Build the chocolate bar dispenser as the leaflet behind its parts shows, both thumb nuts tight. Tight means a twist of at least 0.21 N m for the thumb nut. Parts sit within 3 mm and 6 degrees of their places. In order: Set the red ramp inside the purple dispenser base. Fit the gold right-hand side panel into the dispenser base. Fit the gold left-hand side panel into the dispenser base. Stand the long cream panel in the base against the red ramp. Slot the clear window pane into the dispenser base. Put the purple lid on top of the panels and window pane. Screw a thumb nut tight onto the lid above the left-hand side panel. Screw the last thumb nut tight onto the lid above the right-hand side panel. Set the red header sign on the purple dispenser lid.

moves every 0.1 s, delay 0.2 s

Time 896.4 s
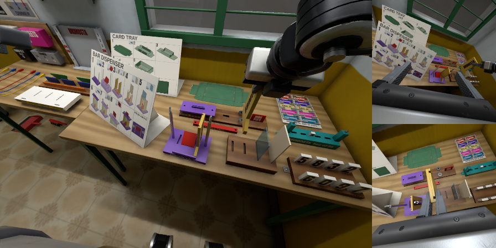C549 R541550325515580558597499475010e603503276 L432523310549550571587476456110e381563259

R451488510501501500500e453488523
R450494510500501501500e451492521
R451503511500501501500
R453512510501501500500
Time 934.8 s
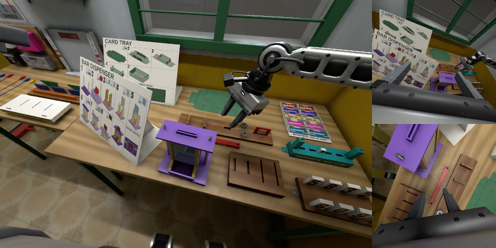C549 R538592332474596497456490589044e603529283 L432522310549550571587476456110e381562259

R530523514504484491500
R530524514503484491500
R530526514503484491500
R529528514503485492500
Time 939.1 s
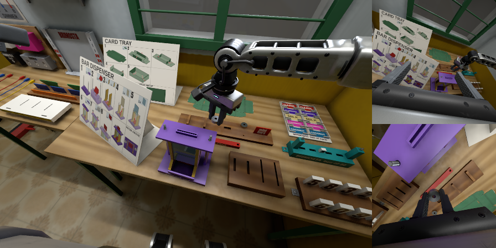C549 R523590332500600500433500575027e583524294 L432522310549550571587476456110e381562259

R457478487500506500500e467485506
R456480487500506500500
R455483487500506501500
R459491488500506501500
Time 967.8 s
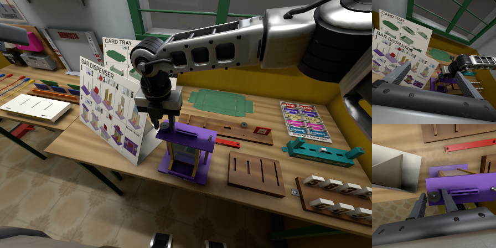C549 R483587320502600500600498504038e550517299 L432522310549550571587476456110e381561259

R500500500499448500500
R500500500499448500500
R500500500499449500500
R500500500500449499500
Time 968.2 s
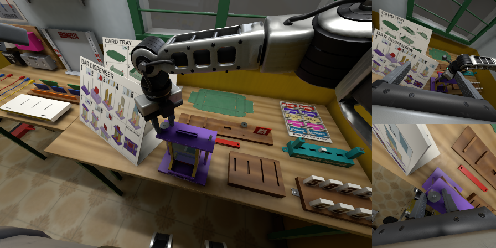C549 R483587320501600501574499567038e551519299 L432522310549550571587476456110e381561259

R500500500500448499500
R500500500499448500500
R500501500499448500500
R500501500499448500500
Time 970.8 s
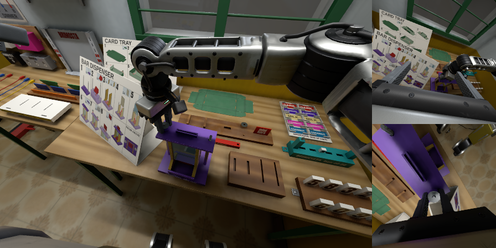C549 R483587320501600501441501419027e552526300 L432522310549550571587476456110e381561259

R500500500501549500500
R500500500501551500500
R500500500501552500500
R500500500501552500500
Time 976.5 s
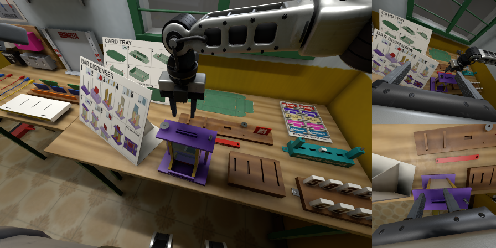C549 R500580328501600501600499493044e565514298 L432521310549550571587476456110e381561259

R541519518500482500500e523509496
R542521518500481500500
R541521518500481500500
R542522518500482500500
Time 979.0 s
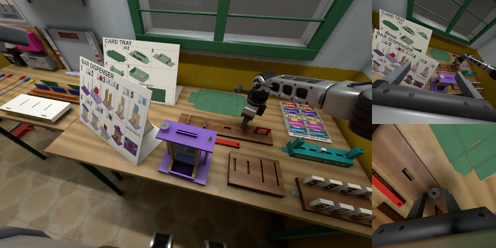C549 R567626357500600500559500581044e585544292 L432522310549550571587476456110e381562259

hold
R500500500500500500460
R500500500500500500460
R500500500500500500473
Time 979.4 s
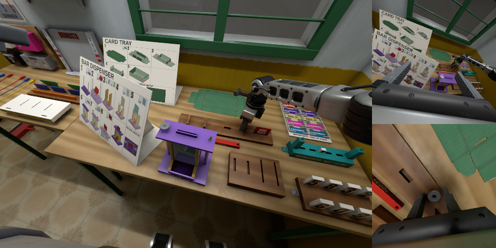C549 R567627357500600500559500581027e585545292 L432522310549550571587476456110e381562259

hold
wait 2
R499489500500499500500
R497478498500498500500
R490470491500493500500
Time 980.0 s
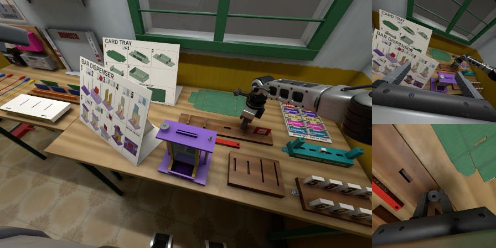C549 R567625357500600500559500581027e586544292 L432522310549550571587476456110e381562259

R482467483499488500500
R478467478499485500500
R476469476500483501500
R475472476500482501500e510479496
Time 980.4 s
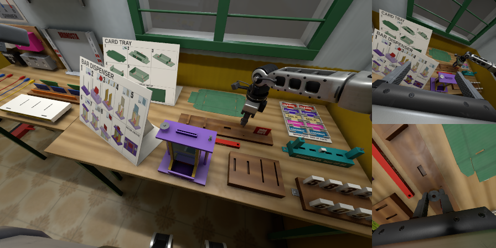C549 R560612351500600500545500589027e593535290 L432522310549550571587476456110e381562259

R475474476499482500500
R474476476499483500500
R475477476499483500500
R475476477500483500500
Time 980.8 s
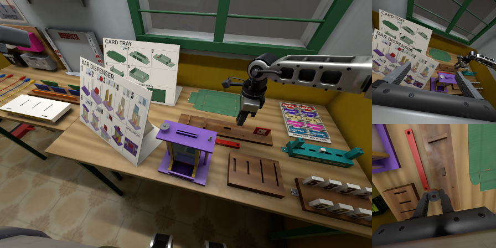C549 R550602341500600500523500597027e596529288 L432522310549550571587476456110e381562259

R475477476500483500500
R475478476499482500500
R475478477499482500500
R475479477500483500500
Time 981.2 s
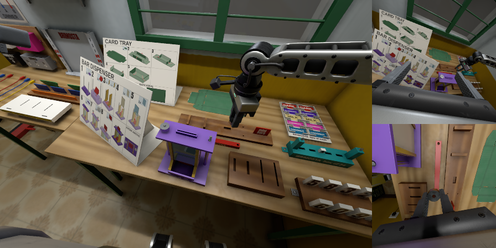C549 R538590329500600500493500600027e596522288 L432522310549550571587476456110e381562259

R474480476500483500500
R474481476499483500500
R475483477499483500500e490488503
R477488478500484501500e489490503
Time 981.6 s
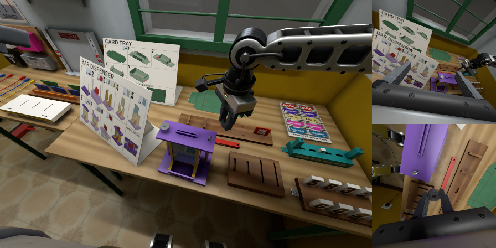C549 R527581319500600500467500594027e592517289 L432522310549550571587476456110e381562259

R480493481500486501500
R486501487500491500500
R493509493500495500500
R498508497
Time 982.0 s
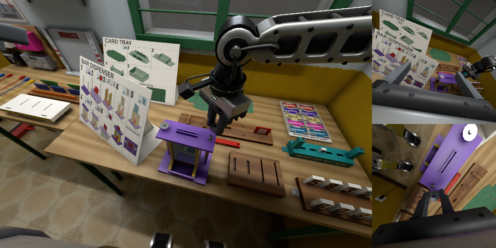C549 R518577311500600500448500586027e587513291 L432521310549550571587476456110e381561259

hold
R500500500500500500500
hold
hold
R500500501500499499500
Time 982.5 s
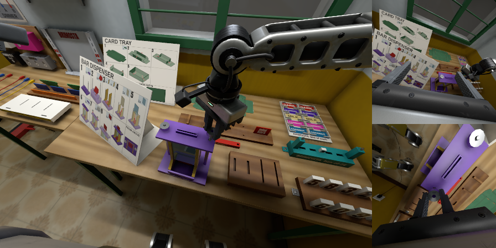C549 R518580310500600500447500585027e587514291 L432522310549550571587476456110e381561259

R500501501501498499500
R500503500501498499500
R500504500
R499505500
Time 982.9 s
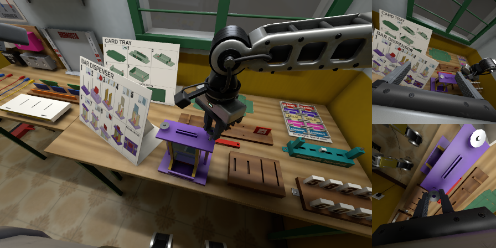C549 R518580310501600501445500584027e586514291 L432522310549550571587476456110e381561259

R500505500
R500505499
R500499500
hold
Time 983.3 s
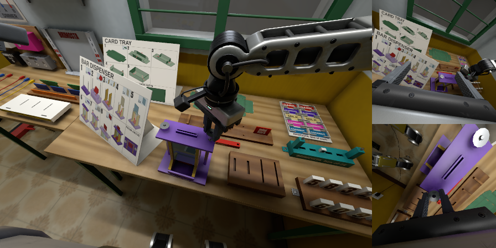C549 R518582310501600501445500583027e586516292 L432522310549550571587476456110e381561259

hold
hold
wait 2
R500501500
R500502500
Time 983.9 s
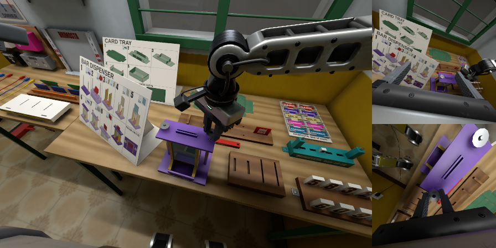C549 R518581310501600501445500583027e586515292 L432522310549550571587476456110e381561259

R500503499
R500504499
R500504500
R500503500
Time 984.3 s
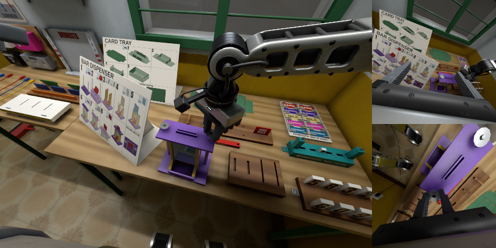C549 R518583310501600501445500583027e586516292 L432522310549550571587476456110e381561259

R500503500
R500503500
R500503500
R499503500
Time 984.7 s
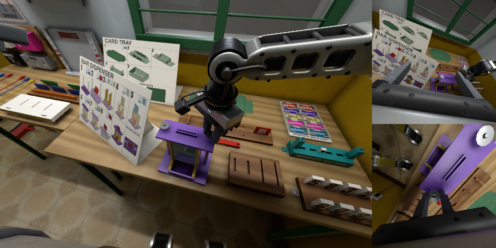C549 R518584310501600501445500583027e586517292 L432522310549550571587476456110e381561259

R499503500
R500504500
R499504500
hold
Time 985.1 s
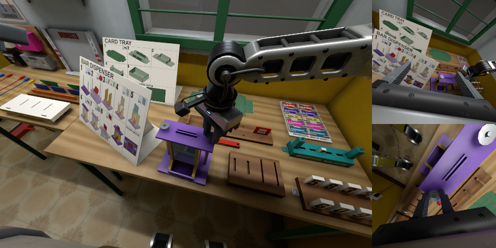C549 R518585310501600501445500583027e586517292 L432521310549550571587476456110e381561259

hold
R500503500
hold
R499503499
hold
R498503500
hold
R499503501
hold
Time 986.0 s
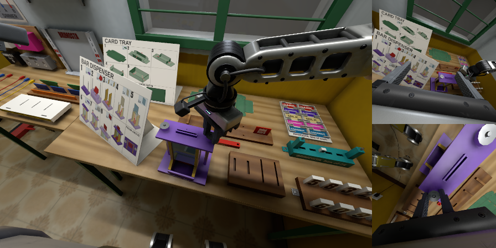C549 R518585310502600501445500583027e586517293 L432521310549550571587476456110e381561259

hold
R500503501
hold
R501503501
R501503500
hold
R501503499
R501503498
hold
R500503498
R499503497
R499504497
R498504498
R497503498
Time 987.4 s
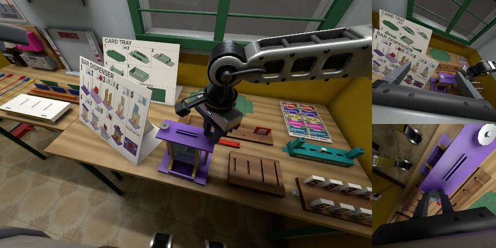C549 R518585310501600501445500583027e586517292 L432522310549550571587476456110e381561259

hold
R497503499
R496503500
hold
R496503501
R497503502
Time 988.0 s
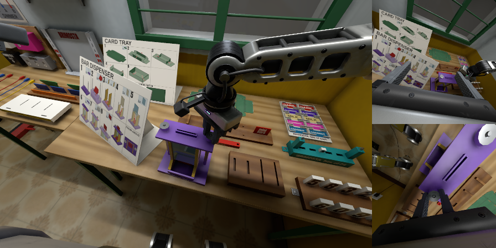C549 R517585310502600501445500583027e585517293 L432521310549550571587476456110e381561259

R499503502
R500503502
R501503501
R502503500
hold
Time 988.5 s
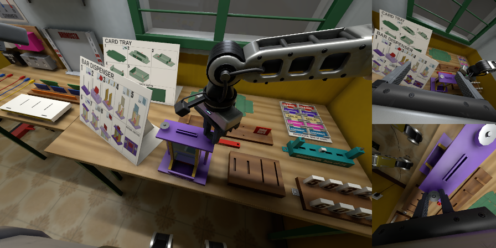C549 R518585310502600501445500583027e586517293 L432521310549550571587476456110e381561260

R502503499
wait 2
R503504500
R504504499
R505503499
R505504499
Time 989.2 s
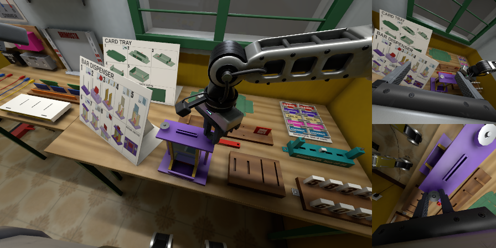C549 R518585310501600501445499583027e587517292 L432522310549550571587476456110e381561259

R506504498
hold
R506504497
hold
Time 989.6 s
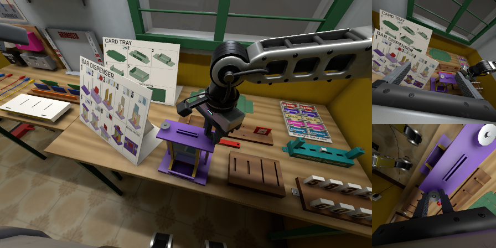C549 R519585310500600502445499583027e588517292 L432522310549550571587476456110e381561259

R505504496
R504504495
R503504494
R500504494
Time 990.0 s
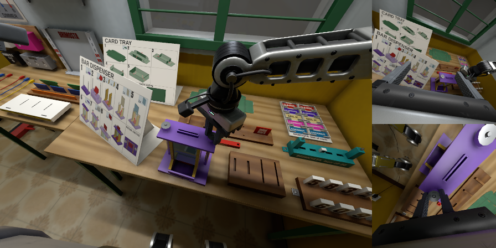C549 R519585309500600502445498583027e588517291 L432522310549550571587476456110e381561259

R500504496498500499500
R500504498498501499500
hold
R500503498499501500500
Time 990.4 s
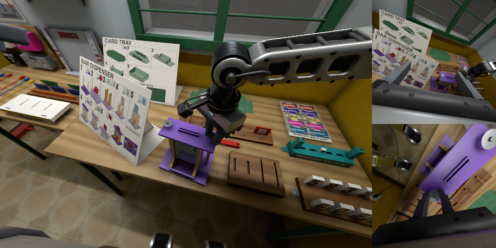C549 R519585310501600502446499584027e587517292 L432522310549550571587476456110e381561259

hold
R499504497
R498504497
R496504496
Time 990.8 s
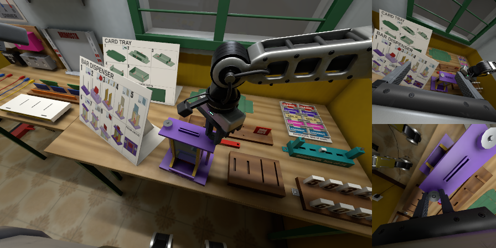C549 R519585310501600502447499585027e587517292 L432522310549550571587476456110e381561259

R495503495
R494503494
R494503495
R495504497
R497502499
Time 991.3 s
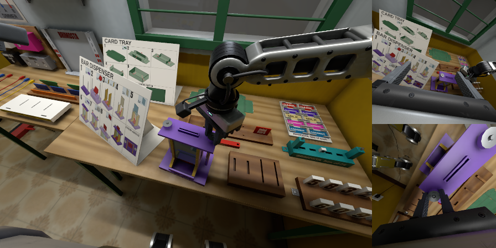C549 R519585309503600502447500585027e586517292 L432521310549550571587476456110e381561259

R498503499499500501500
R498503499499501501500
R499503499
R499503499500501501500
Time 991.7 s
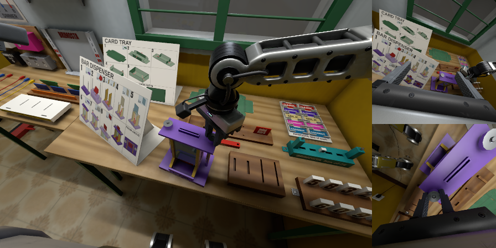C549 R519585309502600501448500585027e587517292 L432521310549550571587476456110e381561259

R500503499
hold
R500503500499500499500
hold
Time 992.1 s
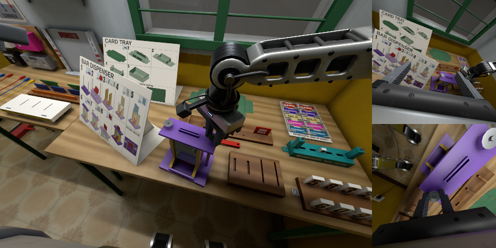C549 R519585309502600501449500586027e587517292 L432522310549550571587476456110e381561259

R500503500500500500500
R499503501
R498503502
R498503503
R498503504
